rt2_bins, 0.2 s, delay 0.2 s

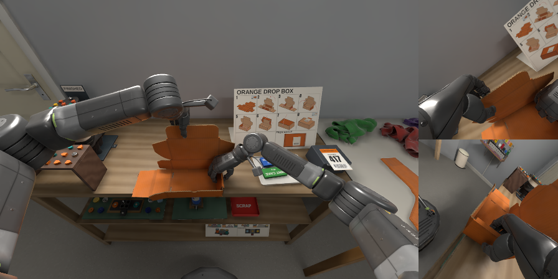R 459 -46 829, -1 6 -100, -9 99 6, 15, tips 16 36 123, 21 66 125, 4 66 125, -13 65 121, -27 65 109. L 509 84 1049, 5 0 -100, -100 -1 -5, 20, tips 15 -30 124, 21 -64 125, 4 -64 125, -13 -65 122, -28 -67 110. Base. Head 0 42. Camera 90 0 1408, 72 0 -69, 0 -100 0

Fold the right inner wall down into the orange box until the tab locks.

0 128 128 130 134 128 128 254 128 128 128 128 128 128 128 128 128 128 128 128 128 128 128 128 128 128 128 128 128 203 128 128 128 128 128 128 128 128 128 128 128 128 128 128 128 128 128 128 128 128
